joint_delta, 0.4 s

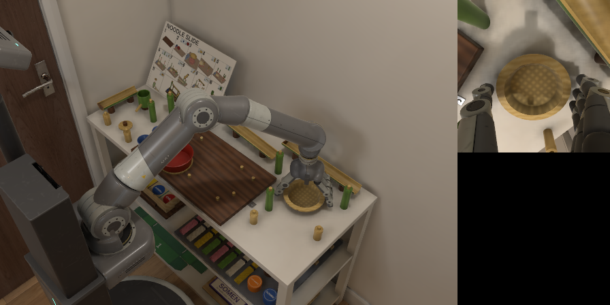R joints 9 49 -20 77 -1 65 2, 676 -249 38, 2 -2 -100, 61 -79 3, 152, tips 0 -92 176, 30 91 178, 0 91 178, -30 90 178. Torso joints 641. Base. Camera -287 -853 1371, 49 50 -71, 71 -70 0

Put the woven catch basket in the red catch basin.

R500500500500500500500482t500513500i500486500m500488500r500487500 B500500500
